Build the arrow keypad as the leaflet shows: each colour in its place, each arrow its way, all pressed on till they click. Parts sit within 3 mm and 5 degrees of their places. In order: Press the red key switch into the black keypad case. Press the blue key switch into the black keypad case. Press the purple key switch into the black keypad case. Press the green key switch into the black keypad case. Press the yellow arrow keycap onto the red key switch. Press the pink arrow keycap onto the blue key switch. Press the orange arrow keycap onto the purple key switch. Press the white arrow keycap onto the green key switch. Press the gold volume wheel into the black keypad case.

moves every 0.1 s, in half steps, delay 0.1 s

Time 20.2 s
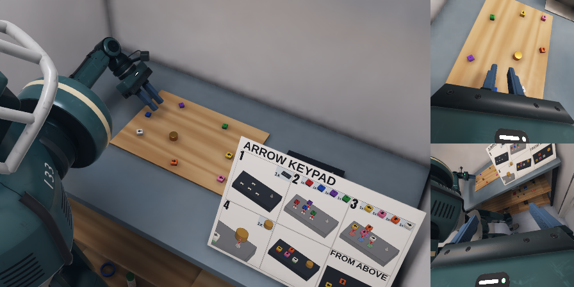C547 R473672287519555582583535457110e397675224 L461746514565571473462500408023e402709457

L430498536
L453500524
L471500514
L485500508499498501500
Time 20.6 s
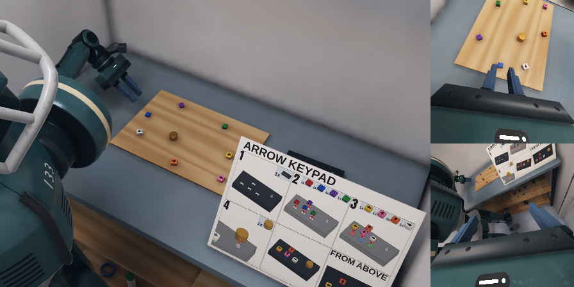C547 R473672287519555582583535457110e397675224 L446746522566571474463500407023e400703462

L493500504
hold
hold
hold
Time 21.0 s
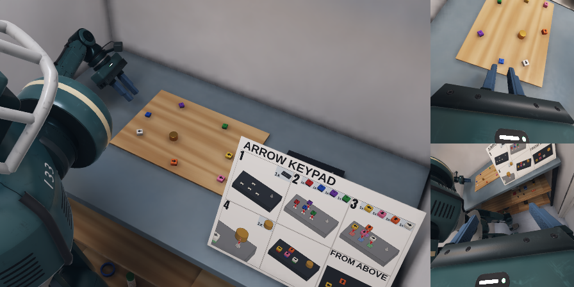C547 R473672287519555582583535457110e397675224 L443746523565571474464500407023e400702463

hold
L511512497500500500506
L522524491500498500500
L535536486501496501500
L542544485
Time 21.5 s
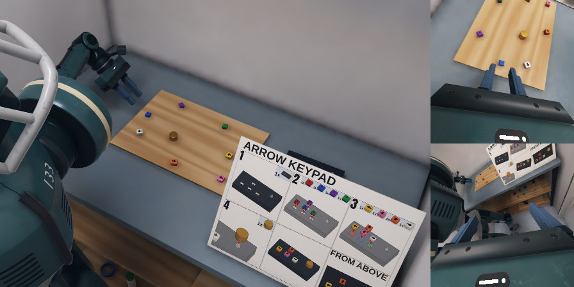C547 R473672287519555582583535457110e397675224 L446749522566571475464500407029e400704462

L539544485500498500500
L531538488
L518526492
L510516495
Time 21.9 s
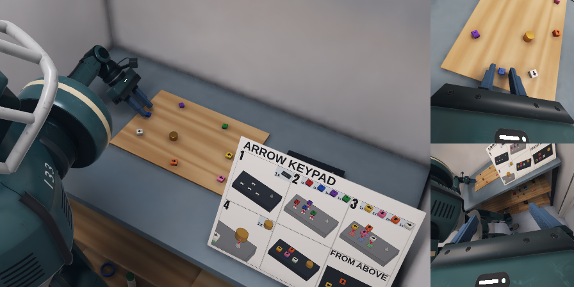C547 R473672287519555582583535457110e397675224 L454758519566571476466500406029e404709459

L504508498
L503504500
hold
hold
hold
